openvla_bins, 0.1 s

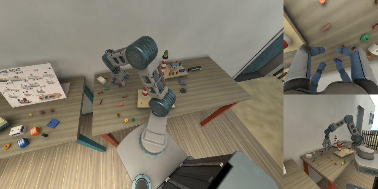R -163 -108 839, 9 35 93, -50 -79 35, 56, tips 0 -37 158, 37 0 158, 0 38 158, -38 0 158. Base. Head -35 54. Camera 753, 0 -58 -81

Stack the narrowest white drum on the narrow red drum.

116 116 143 127 125 124 89 128 128 128 128 128 128 128 128 128 128 128 128 128 128 128 128 128
